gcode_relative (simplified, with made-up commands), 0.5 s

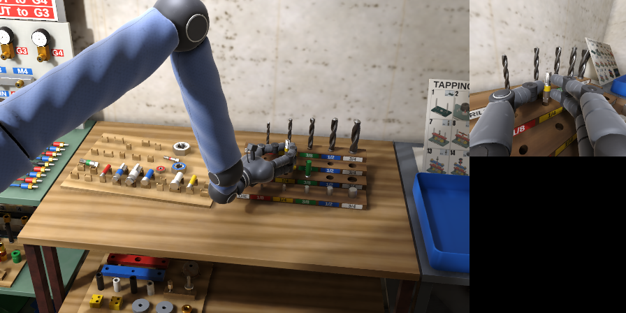R 155 -1177 99, 10 -99 3, -99 -10 0, 9, tips 0 -17 176, 15 14 178, -15 14 178. Base. Camera -827 -118 967, 64 -56 -53, -66 -76 1

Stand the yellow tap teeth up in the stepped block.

G91 G1 X0.0 Y3.7 Z-1.2 A-1.7 B1.4 C0.0 S0.0
